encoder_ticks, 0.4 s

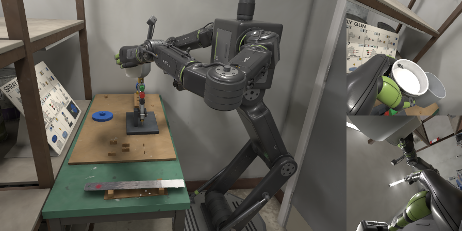R joints 64 54 -124 131 54 71 131, 246 -76 346, -20 31 93, 63 77 -12, 96, tips 15 -12 123, 23 105 124, 6 107 125, -10 40 66, -21 39 59. L joints 74 50 -73 118 81 -27 78, 449 -11 340, -22 -90 -38, -97 24 0, 68, tips 14 -9 124, 20 -93 126, 4 -92 125, -12 -91 122, -27 -91 108. Torso joints 455. Base. Camera 477 998 534, -17 -90 -40, -98 17 4
2774,2659,641,3534,2666,2850,3539,96,15,-12,123,23,105,124,6,107,125,-10,40,66,-21,39,59,2890,2618,1219,3386,2972,1744,2937,68,14,-9,124,20,-93,126,4,-92,125,-12,-91,122,-27,-91,108,455,0,0,2048

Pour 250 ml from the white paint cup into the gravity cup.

2773,2658,641,3532,2665,2851,3539,96,15,-12,123,24,105,124,5,107,125,-10,40,66,-22,39,59,2892,2590,1218,3388,2945,1739,2963,52,17,-43,117,20,-76,126,4,-77,124,-12,-87,122,-27,-87,109,456,0,0,2048
